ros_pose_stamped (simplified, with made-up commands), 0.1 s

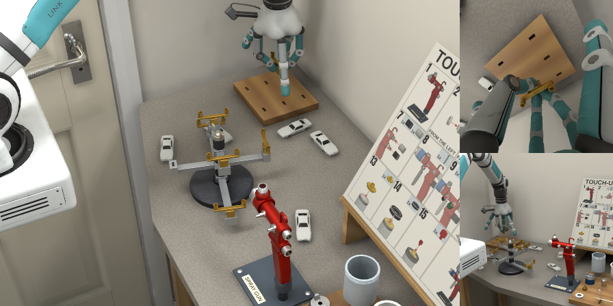R 684 222 86, 1 0 -100, 100 -2 1, 10, tips 0 -12 146, 98 -32 141, 7 11 146, -7 11 146, -97 -32 142. Base. Camera 68 -989 1030, 28 70 -66, 91 -41 -4
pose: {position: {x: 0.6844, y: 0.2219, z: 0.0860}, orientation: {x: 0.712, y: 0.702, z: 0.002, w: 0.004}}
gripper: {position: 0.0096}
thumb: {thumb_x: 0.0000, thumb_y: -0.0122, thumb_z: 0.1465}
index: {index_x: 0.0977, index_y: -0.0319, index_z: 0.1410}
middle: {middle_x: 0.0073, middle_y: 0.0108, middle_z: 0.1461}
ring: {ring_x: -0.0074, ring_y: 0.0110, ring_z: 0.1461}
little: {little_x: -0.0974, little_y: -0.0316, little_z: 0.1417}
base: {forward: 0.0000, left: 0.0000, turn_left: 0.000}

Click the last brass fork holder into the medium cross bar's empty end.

pose: {position: {x: 0.6487, y: 0.1863, z: 0.1150}, orientation: {x: 0.725, y: 0.689, z: 0.000, w: 0.000}}
gripper: {position: 0.0000}
thumb: {thumb_x: 0.0000, thumb_y: -0.0016, thumb_z: 0.1402}
index: {index_x: 0.0939, index_y: -0.0303, index_z: 0.1432}
middle: {middle_x: 0.0026, middle_y: 0.0030, middle_z: 0.1415}
ring: {ring_x: -0.0033, ring_y: 0.0023, ring_z: 0.1411}
little: {little_x: -0.0999, little_y: -0.0324, little_z: 0.1399}
base: {forward: 0.0000, left: -0.0001, turn_left: 0.000}
